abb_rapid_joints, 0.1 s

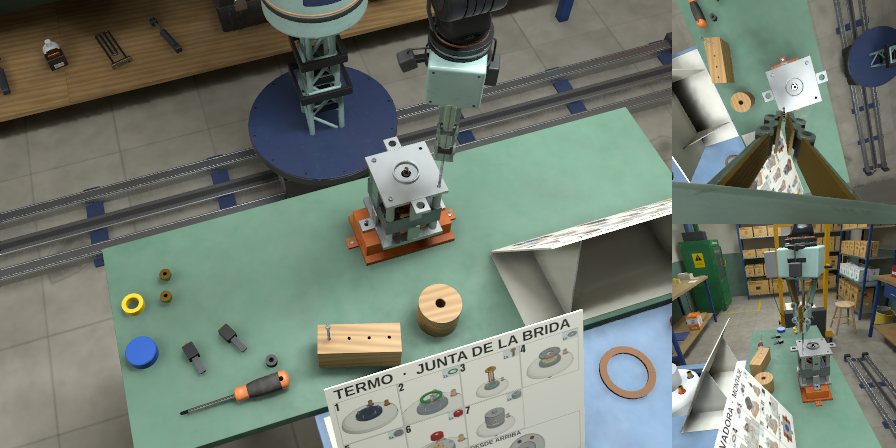R joints 0 38 93 1 49 -64, 851 -1 313, 0 1 -100, -89 45 0, 8. Torso joints 235. Base. Camera 1534 -377 1286, -52 14 -85, 30 95 -3
MoveAbsJ [0.3,38.0,93.2,0.6,48.5,-63.9], vmax, fine, tool0;
g_MoveTo 7.6;
Set_torso [234.7];
Set_base [0.0,0.0,0.0];

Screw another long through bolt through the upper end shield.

MoveAbsJ [0.3,39.4,94.2,0.6,46.1,-63.9], vmax, fine, tool0;
g_MoveTo 0.0;
Set_base [0.0,0.2,0.0];
